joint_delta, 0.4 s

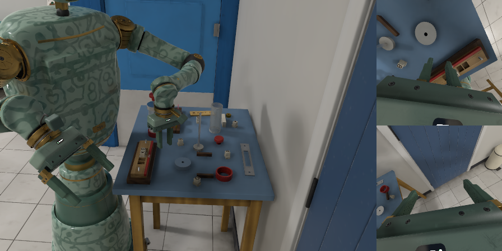R joints 39 79 -33 134 69 -69 -116, 480 -313 267, 76 16 -63, 20 -98 0, 110. L joints 69 33 -82 118 105 -115 -80, 365 104 95, 0 0 -100, -36 -93 0, 30. Torso joints 384. Base. Camera 920 -641 717, -45 73 -51, 84 54 3

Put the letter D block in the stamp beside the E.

R499501500500499501500500 L547478485378501557842500 B500500500
